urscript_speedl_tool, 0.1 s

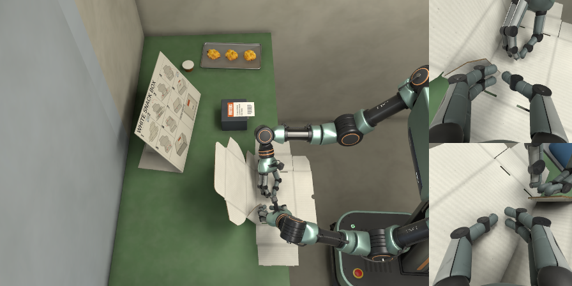R 133 1565 794, 11 69 -71, -74 -42 -52, 11, tips 0 -13 144, 12 15 146, -12 15 147. L 115 1527 710, -25 71 65, 94 3 33, 8, tips 0 11 141, 12 -14 144, -12 -14 144. Base. Camera 2368, -5 83 55, 100 6 0

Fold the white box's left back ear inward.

speedl(in_tool([0.000, 0.000, 0.000, 0.00, 0.00, 0.00]), a=5) # right
rq_move(181) # right
set_thumb([0.000, 0.000, 0.000]) # right
set_index([0.000, 0.000, 0.000]) # right
set_middle([0.000, 0.000, 0.000]) # right
speedl(in_tool([0.039, -0.032, 0.122, 0.28, -0.06, -0.04]), a=5) # left
rq_move(204) # left
set_thumb([0.000, 0.000, 0.000]) # left
set_index([0.000, 0.000, 0.000]) # left
set_middle([0.000, 0.000, 0.000]) # left
set_base([0.000, 0.000, 0.00])
